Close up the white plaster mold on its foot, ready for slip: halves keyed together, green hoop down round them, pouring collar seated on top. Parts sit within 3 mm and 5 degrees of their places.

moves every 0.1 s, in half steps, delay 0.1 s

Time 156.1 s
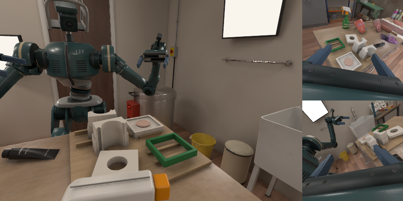C518 R380517391595520525520525405110e305566416 L500515424480539410403503523110e499560506

hold
B501502501
B503506505
B505512509
B508519514
B511525518
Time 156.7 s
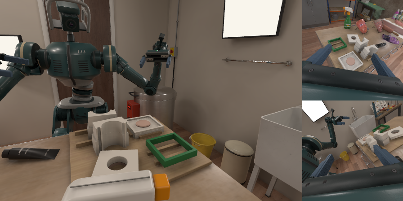C518 R387517391594520527522525406110e312566414 L506515426482539410402503521110e504560508

B513529522
B514533524
B515535526
B515537527
B515537527
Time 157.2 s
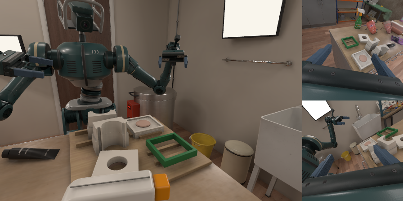C518 R415517390591520536530525408110e338566406 L531515435490539409401503512110e521560517

B515536526
B514533525
B513530523
B511526520
B509521515
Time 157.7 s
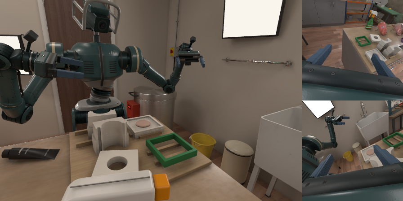C518 R443517391588520544538525411110e364566401 L554515447498539408400503503110e537560528

B506515511
B504509506
hold
hold
hold
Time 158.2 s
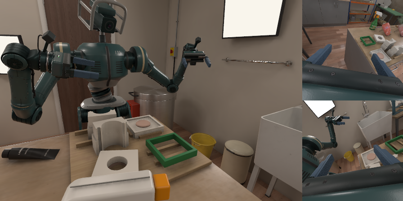C518 R450517392587520545540525412110e371566400 L559515450500539408400503501110e541560530

hold
hold
R509514491501508516500 L486520482512498508460
R517530482504516533500 L469538463524494516460
R523540473505524546500 L457554447533490520460
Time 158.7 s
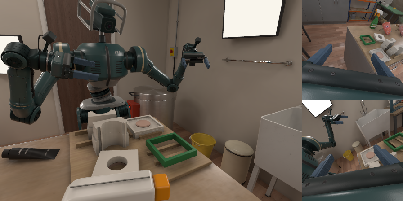C518 R451520390587529541532531410110e369563398 L556519446499547411400498499099e543557531

R525546470505528551500 L451560440536488521460
R523546469503532550500 L450562441539488520460e541432493
R521544470504534548500 L453562445537486520460e538442467
R521542470502536547500 L455560446537484520460e533458443
R521542470501538545500 L455560446535482519460e524480416
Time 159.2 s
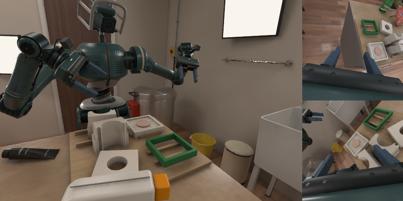C518 R457532382574564519490540409110e370552390 L544534431498573432403483484054e552543526

R522542468498540543500 L453560445538482518460
R522542468496542542500 L449560443539482516460
R522542468496546542500e533452478 L453552449534482512464e497496397
R520542467494548541500e529440476 L461542460527484508500e499484427
R518540466489550537500e533438478 L478524476517490506500e500484458
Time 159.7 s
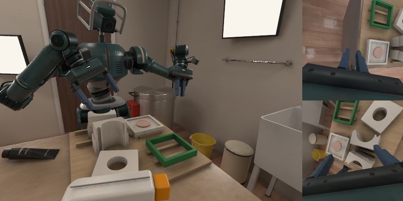C518 R463543374547588493442524422110e378539384 L532548418498591458410480462009e553542500

R519538469487550536500e537436482 L492510489
R515532472486544529500e537438487
R513524477487536523500e535448492
R505516485491524514500e526470497
R503506495e512486499
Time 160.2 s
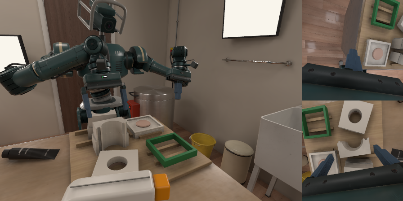C518 R467551367518594472416500446110e387526381 L531549416497592460410480460000e553541498

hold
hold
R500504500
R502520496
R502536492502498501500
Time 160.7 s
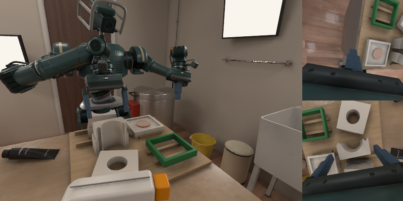C518 R467553367518594471415500447110e387526381 L531549416497592460410480460000e553541498

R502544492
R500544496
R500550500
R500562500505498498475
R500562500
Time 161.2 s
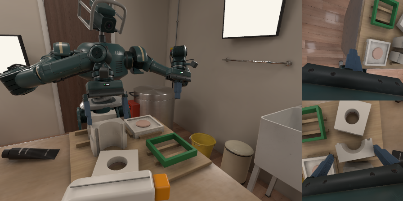C518 R467557366516593467416496446109e387528381 L531549417497592460410480460000e553541498

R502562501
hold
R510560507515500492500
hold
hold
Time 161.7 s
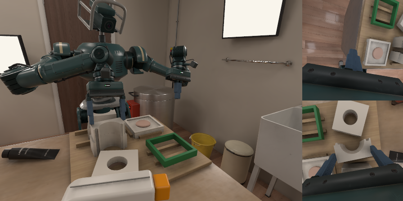C518 R466557365514593465416492447092e388528381 L531549417497592460410480460000e553541498

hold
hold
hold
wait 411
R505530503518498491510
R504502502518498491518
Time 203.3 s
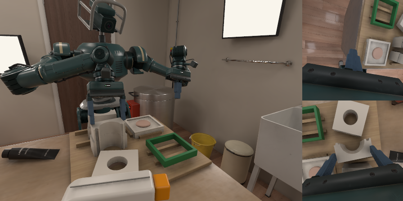C518 R467557366514593465416492447093e388527381 L531549417497592460410480460000e553541498

R495478496
R490460493
R493466497
hold
hold
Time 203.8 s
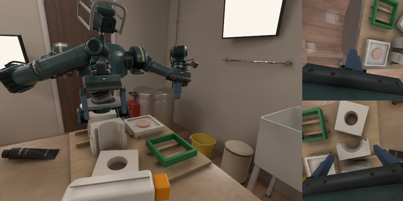C518 R465551365517594472416499446109e386525381 L531549417497592460410480460000e553541498

hold
hold
hold
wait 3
R501522498501502498500
R501540494
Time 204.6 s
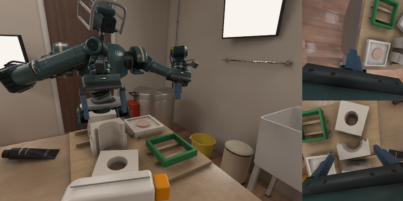C518 R466551365518594472416500446109e386526381 L531549416497592460410480460000e553541498

R500548496500502500500
R501544498
R500542500
R501536498
R500524500
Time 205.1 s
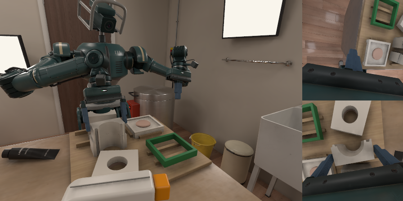C518 R466563364518594472415501447109e384531382 L531549416497592460410480460000e553541498

hold
hold
R498500499500500500475
hold
hold
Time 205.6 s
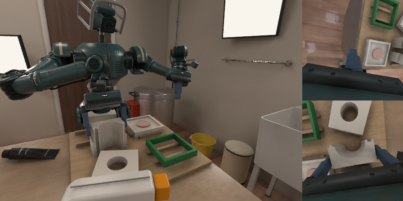C518 R466565364518594472415500447103e384532382 L531549416497592460410480460000e553541498

hold
hold
hold
R500470500
R502440501
R510416507499502497500
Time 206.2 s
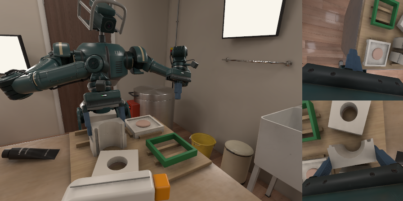C518 R466561364518594472415500447100e385529381 L531549416497592460410480460000e553541498

R520416518
R543438536498502499500e545450499
R564466552e564458506
R578488565500502500500e575474513
R582494569500502500500e577470519
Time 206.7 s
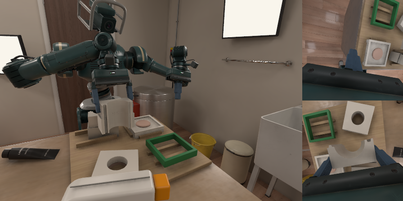C518 R476547372518594471414500448100e399519382 L531549416497592460410480460000e553541498

R584498570498504499500e581468525
R586498571
R583500572500502500500
R579498572500502500500
R565504577
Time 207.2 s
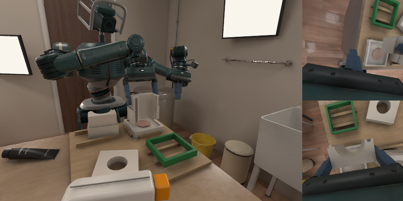C518 R498547390516594471413500451100e421514391 L531549416497592460410480460000e553541498

R540510579499502497500
R487518560e502492501
R439522536500502500500e460496472
R419520517e439490460
R427518514502502501500e445490467
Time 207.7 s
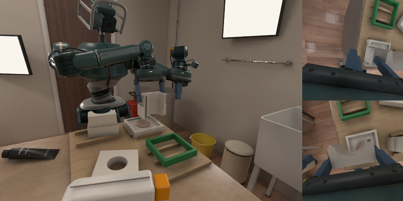C518 R497551406517594470412501453100e420513391 L531549416497592460410480460000e553541498

R456516510e468490483
R482516505
R496506498
hold
hold
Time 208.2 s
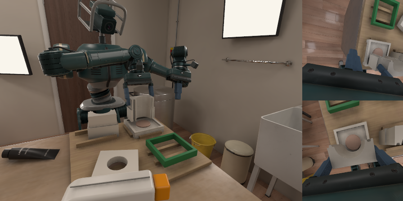C518 R490555407516594471412500453100e416512388 L531549416497592460410480460000e553542498

hold
R501506498
R502512496
R501516498502498501500
R500516500
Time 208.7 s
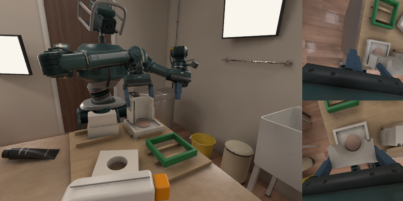C518 R490557407516594471412501453100e415514388 L531549416497592460410480460000e553542498

R497514501
R497514501
R499514502
hold
R499514502497500505500
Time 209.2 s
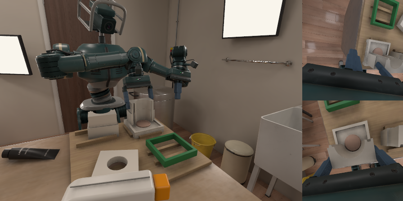C518 R490558407518594472412503453100e414515388 L531549417497592460410480460000e553542498

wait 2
R502506501
R501500503
R499492502
R499488502
R500486500
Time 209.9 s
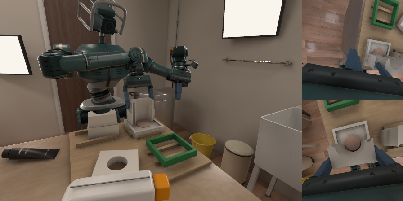C518 R490557407516595471412500453100e415514388 L531549416497592460410480460000e553542498

hold
hold
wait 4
R498496499
hold
hold
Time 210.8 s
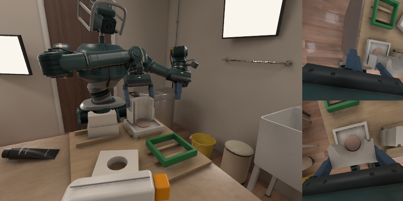C518 R490556407516595471412500453100e415513388 L531549416497592460410480460000e553542498

hold
R501500503
R501504503
R501510503
R500512500
R500512500
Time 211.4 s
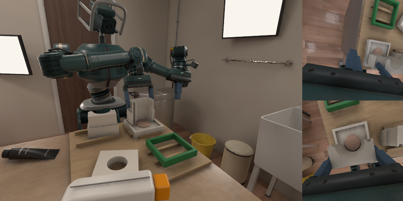C518 R490558407516595471412500452100e416514388 L531549416497592460410480460000e553542498

R499510502
R499506502
hold
R500500500
hold
R500502500500500500510
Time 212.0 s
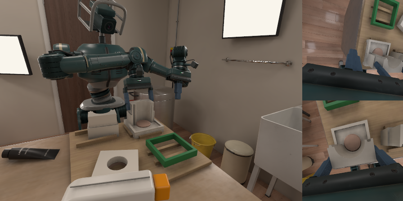C518 R490560407516595472412500453100e415515388 L531549416497592460410480460000e553542498

hold
hold
hold
R500496500
R500468500
R500438500
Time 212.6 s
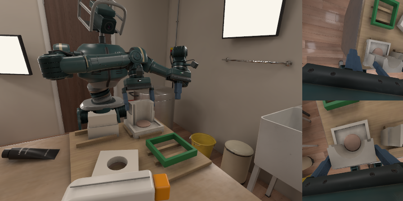C518 R490559407516595472412500453110e415514388 L531549416497592460410480460000e553542498

R493414497e495440502
R481412489500502500500e480426500
R453448469500506500500
R425496452502508501500
R411524441504510502500
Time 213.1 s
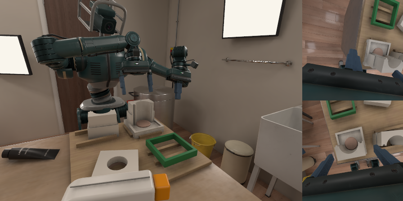C518 R483543403515594471411500455110e406503385 L531549417497592460410480460000e553542498

R411530441502510501500
R413530441501510503500
R414530442501510503500
R428524451502510501500
R445520466
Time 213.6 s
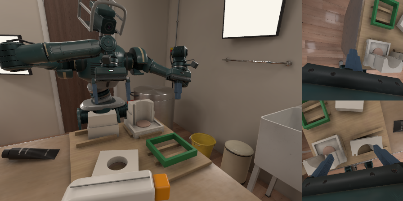C518 R460550388512595471407500463110e382509380 L531549416497592460410480460000e553542498

R471510482499504502500
R490504493499502502500
hold
hold
R502518496
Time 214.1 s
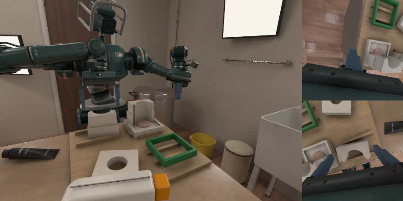C518 R455552384511595471406500465110e378510380 L531549416497592460410480460000e553542498

R503536493
R503544493500498500500
R502542496
R500540500
R500534500
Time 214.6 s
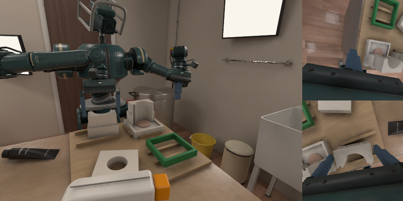C518 R455561383511595471407500464110e377515380 L531549416497592460410480460000e553542498

R500520500
hold
hold
R500500500500500500475
hold
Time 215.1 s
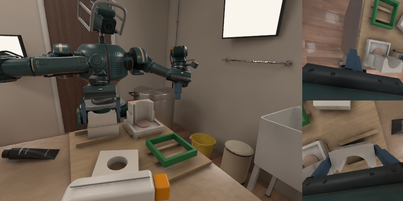C518 R455564383511595471407500464104e377517380 L531549416497592460410480460000e553542498

hold
hold
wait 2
R502470501
R506440496
R528428482498498499500
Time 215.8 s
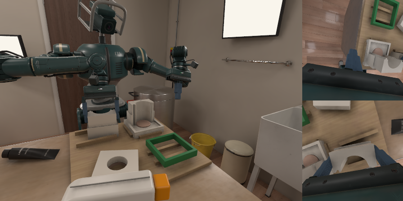C518 R455561383511595471407500464100e378514380 L531549416497592460410480460000e553542498

R553442467500494500500
R580466462500492500500 L500500500
R596486470498492499500
R605498498498492499500
R604498524498492499500
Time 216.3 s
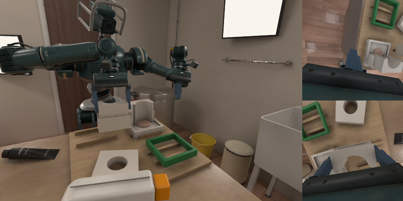C518 R473552376512595472409500459100e396510382 L531549416497592460410480460000e553542497

R598500546499492497500
R589500555499492497500
R571504560498494499500
R553506556500494500500
R527510537
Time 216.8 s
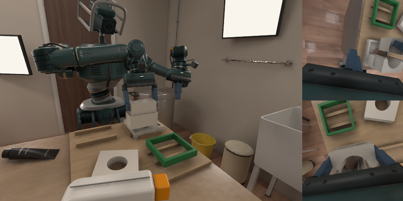C518 R496553388514595473411500454100e417510389 L531549416497592460410480460000e553542497

R509510513
R500508500
hold
hold
R499496502
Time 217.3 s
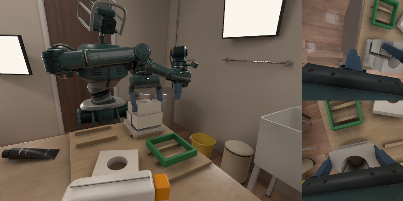C518 R498555391515595474412500453100e418511390 L531549416497592460410480460000e553542497

R499496502498500499500
R497498505
R496502509498500499500
R495504511
R495504511
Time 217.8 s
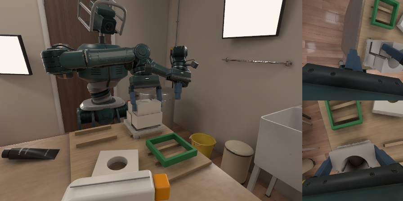C518 R498555392515595472412500453100e417511389 L531549416497592460410480460000e553542498

R496504509
R497504507
R498506504
R499510502
R500512500
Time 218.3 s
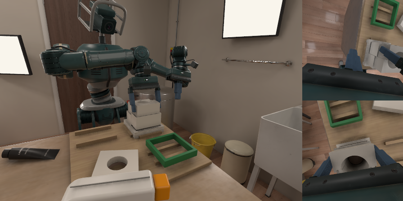C518 R497557394515595473412500453100e417512389 L531549416497592460410480460000e553542498

R500510500
R499506502
hold
hold
R499500502500500500510
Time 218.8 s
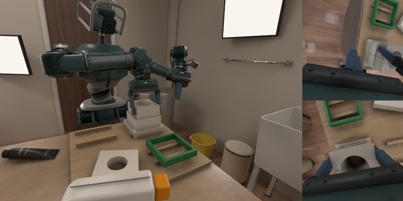C518 R497559393515595472412500453100e417513389 L531549416497592460410480460000e553542498

hold
hold
R500502500
R505492489 L501506483
R515472472 L507518452
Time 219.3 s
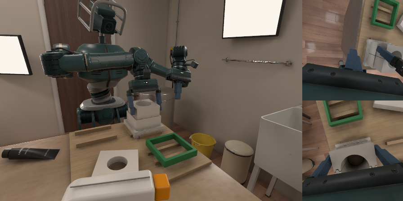C518 R497560394515595472412500453110e417513389 L531549416497592460410480460000e553542497

R523458451 L511528421499500497500
R524454434501498498500 L513534402497500496500
R519474423501498494460 L512536393
R507508415501496489460 L512538391497500496500
R495538412502494486460 L512538389
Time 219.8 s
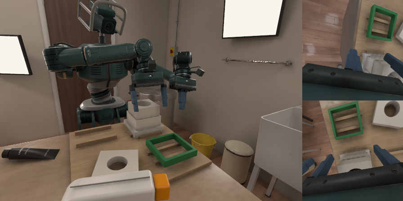C518 R502551378518595473413503452103e418510390 L533557394498591460410480461000e546543479

R489548411503494484460 L514536390495498496500
R488548413503494484460 L514532400
R490548413501494485460 L511526419
R492542423500496487460 L508516446497500496500
R493534439501496489460 L503508475
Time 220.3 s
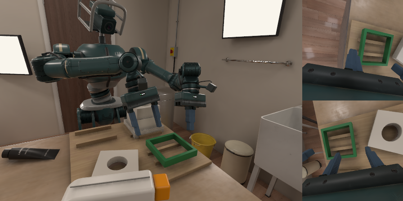C518 R500564355532592477417516447058e409519385 L536565369499591458410481461000e537540463

R495520463502498492460
R499510484500500496460
R499502497498500499465
R499500502
hold
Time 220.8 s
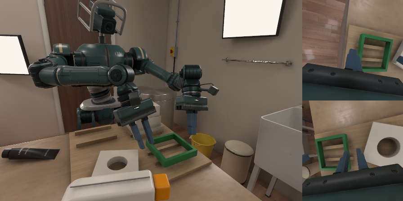C518 R499568349536590477418519446013e408522385 L536565367500590457410482461000e537540463

hold
hold
R505522503 L493520497499500502500
R512544503 L486540493
R514548504502502501500 L485544491
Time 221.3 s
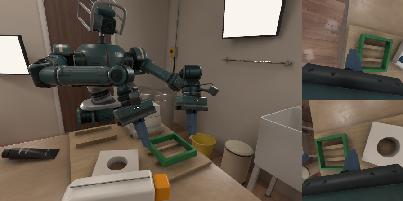C518 R500570349536590477418519446000e410524386 L535568367500590457410481461000e536542463

R514530504 L486528491
R514516509 L484512492
R514506509 L484506492
R510502507 L489502495
hold
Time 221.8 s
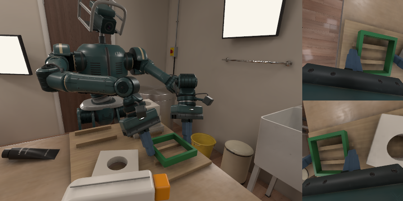C518 R503576350535591477417519447000e413525388 L532573365500590457410482460000e534544462

L493502497499502502500
hold
R506494505 L493496497
R504468511 L490470502
R501436516 L488438507
R497410521 L483408512
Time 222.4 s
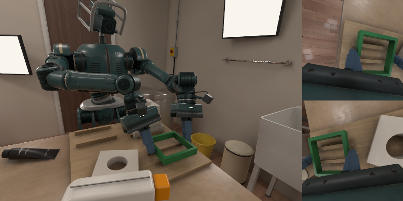C518 R502571351535591477417518448000e412523387 L531568366500590457410482460000e535542462

R494400526 L480398515
R487402536 L473400525e508470497
R480410552 L465410541
R471432572502498496500 L452432559498502504500
R462456586 L444454573
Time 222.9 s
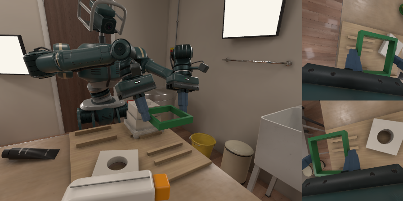C518 R496548361535591476417518448000e404512384 L526545376501590457410482460000e539535463

R459478593 L439476582e528508540
R457492597 L436490585e536496550
R459500596 L436498585e534492549
R461500592 L438500579e530488545
R465504585 L441504574500504504500e527484541
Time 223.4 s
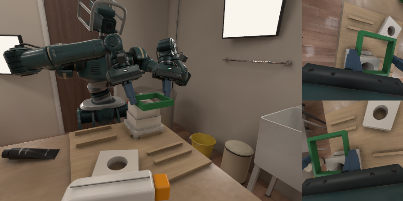C518 R483546383535591476417518448000e393511381 L513543398502590457410483460000e548534475

R470506574e479496497 L448508564
R485510550 L462512538
R500512524 L479514512
R508510511 L486510498
hold
